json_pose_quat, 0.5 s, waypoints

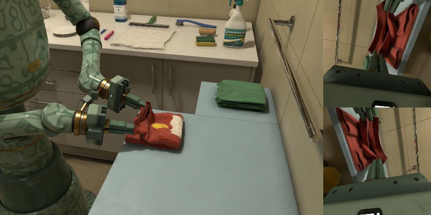R 454 -66 53, 94 28 -20, 21 0 98, 2. L 459 53 53, 95 -24 -19, -20 -2 -98, 4. Base. Camera 667 -648 539, -17 81 -56, 98 21 0
{"right": {"position": [0.454, -0.066, 0.053], "rotation": [0.364, 0.483, 0.605, 0.518], "gripper": 0.002}, "left": {"position": [0.459, 0.053, 0.053], "rotation": [0.372, -0.497, 0.591, -0.515], "gripper": 0.004}, "base": [0.000, 0.000, 0.000]}

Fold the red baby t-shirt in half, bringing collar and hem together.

{"right": {"position": [0.443, -0.066, 0.050], "rotation": [0.372, 0.475, 0.600, 0.525], "gripper": 0.000}, "left": {"position": [0.450, 0.053, 0.051], "rotation": [0.380, -0.490, 0.587, -0.521], "gripper": 0.000}}
